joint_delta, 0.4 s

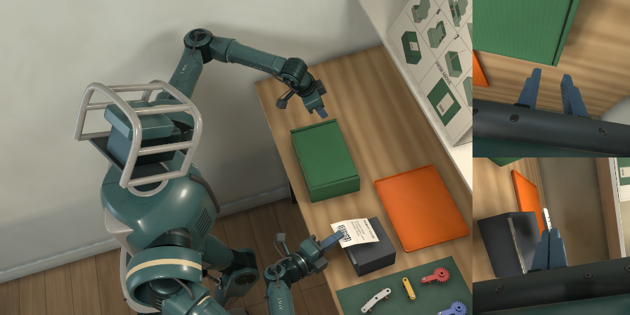R joints 76 43 -120 126 -37 -58 25, 452 -47 142, 82 54 -16, 17 5 99, 0. L joints 78 75 -81 110 -108 75 44, 477 379 155, 34 5 -94, -13 99 1, 30. Torso joints 399. Base. Camera 352 -807 1591, -8 59 -80, 98 -7 -16

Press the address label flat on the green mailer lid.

R464314552447602373432500 L500500500500500501500500 B500500500
